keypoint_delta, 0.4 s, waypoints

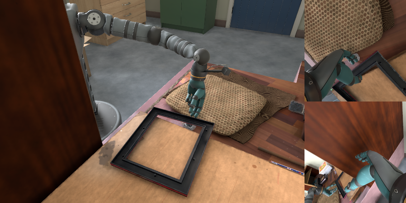R -368 235 624, 93 36 3, -1 11 -99, 96, tips 15 -12 123, 21 106 124, 4 106 125, -13 107 122, -28 104 102. L 138 567 678, -41 64 -65, -34 -77 -54, 46, tips 15 -16 124, 24 -77 125, 6 -77 125, -10 -40 66, -21 -39 59. Camera 667, -3 60 80, 100 5 0

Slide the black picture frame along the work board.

R500500500500500501500499501 L484499488547499474532505488t500500500i500500500m500501500r499500500l500500500
